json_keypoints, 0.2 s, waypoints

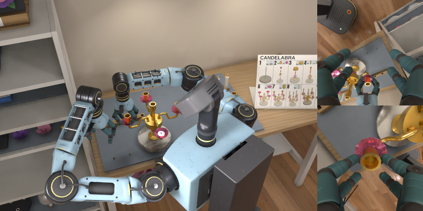R 510 24 217, -1 -2 -100, -76 -65 2, 35, tips 19 -25 131, 19 26 131, -19 25 131, -19 -25 131. L 383 221 359, 6 -9 -99, 81 58 0, 65, tips 18 40 131, 19 -41 131, -19 -40 131, -19 40 131. Base. Camera -411 583 1285, 57 -46 -68, -65 -76 -3
{"right": {"points": [511.0, 26.8, 337.2, 530.9, 42.3, 216.7, 489.3, 6.6, 217.7], "thumb": [18.6, -25.2, 130.8], "index": [18.6, 25.8, 131.0], "middle": [-18.6, 25.0, 130.8], "ring": [-18.6, -25.0, 130.8]}, "left": {"points": [375.8, 232.3, 478.5, 417.3, 246.2, 359.0, 348.3, 196.8, 359.4], "thumb": [18.4, 40.5, 130.8], "index": [18.6, -40.6, 131.1], "middle": [-18.6, -40.5, 131.2], "ring": [-18.6, 40.2, 131.1]}, "base": [0.0, 0.0, 0.000]}

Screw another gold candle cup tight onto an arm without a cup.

{"right": {"points": [508.2, 25.5, 337.4, 524.5, 44.1, 216.9, 490.8, 1.6, 218.0], "thumb": [18.6, -24.9, 131.1], "index": [18.6, 25.2, 130.8], "middle": [-18.6, 25.1, 130.3], "ring": [-18.6, -25.1, 130.4]}, "left": {"points": [376.2, 232.0, 478.5, 417.9, 246.1, 358.9, 347.8, 197.2, 359.3], "thumb": [18.8, 40.9, 130.7], "index": [18.6, -41.4, 131.1], "middle": [-18.6, -40.2, 131.2], "ring": [-18.6, 39.9, 131.1]}, "base": [-0.4, 0.7, 0.000]}
